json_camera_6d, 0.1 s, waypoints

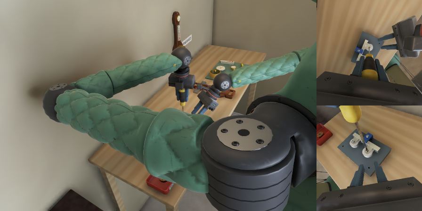R 189 46 1182, -56 75 34, -29 -56 77, 30. L 114 -35 1096, 10 79 61, 93 15 -34, 29. Camera 848, -10 -79 -61
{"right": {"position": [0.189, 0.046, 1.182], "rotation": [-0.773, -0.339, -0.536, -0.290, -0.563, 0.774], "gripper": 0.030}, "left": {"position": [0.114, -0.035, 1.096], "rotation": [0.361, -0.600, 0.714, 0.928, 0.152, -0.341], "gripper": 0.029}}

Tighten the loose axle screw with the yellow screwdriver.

{"right": {"position": [0.190, 0.046, 1.182], "rotation": [-0.773, -0.339, -0.536, -0.290, -0.562, 0.774], "gripper": 0.030}, "left": {"position": [0.115, -0.036, 1.095], "rotation": [-0.084, -0.607, 0.791, 0.992, -0.127, 0.008], "gripper": 0.000}}
